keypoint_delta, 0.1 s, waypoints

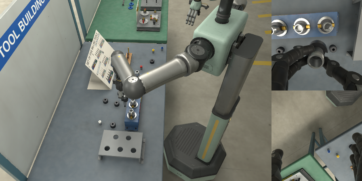R 399 983 1564, 0 100 0, -59 0 -81, 126, tips 0 -75 145, 23 74 147, 0 74 147, -23 74 147. L -131 1104 925, -1 100 1, -24 0 -97, 16, tips 0 16 143, 23 -13 145, 0 -18 146, -23 -78 145. Base. Camera 1346, -4 75 66, 100 5 0

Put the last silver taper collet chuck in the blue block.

R500500500501500499501500499 L529485594509501514494501487t500472486i500522490m500527487r500501501 B500500500
